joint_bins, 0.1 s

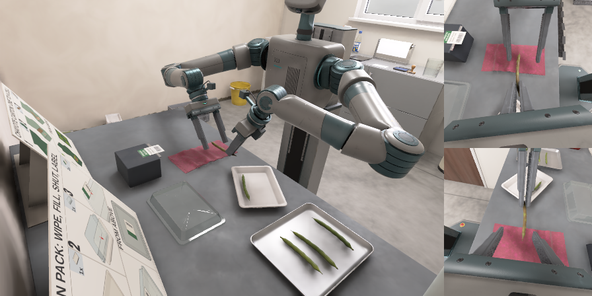R joints 72 30 -72 116 -93 68 -12, 516 45 50, -3 60 -80, 100 5 0, 80. L joints 74 54 -69 127 -92 72 -3, 518 142 67, 14 -48 -87, -96 -27 0, 9. Torso joints 615. Base. Camera 1045 778 567, -52 -68 -51, -81 59 4

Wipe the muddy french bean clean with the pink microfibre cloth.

128 128 128 128 128 128 128 159 126 125 126 130 122 127 133 16 128 128 128 128
